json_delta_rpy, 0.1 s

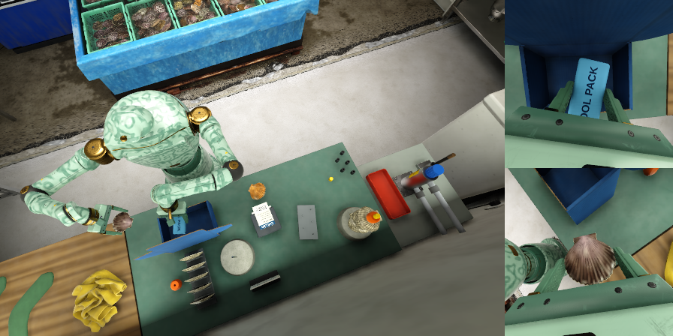R 448 -241 168, 18 41 -89, 91 -42 -1, 88. L 528 2 161, 35 -9 -93, -26 -96 0, 56. Base. Camera 783 290 1225, -33 9 -94, 33 94 -3

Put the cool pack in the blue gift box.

{"right": {"grip": 0.75}, "left": {"position": {"x": 9.0, "y": 3.3, "z": -12.8}, "rotation": {"roll": 0.0, "pitch": 0.1, "yaw": 0.2}, "grip": 0.45}}
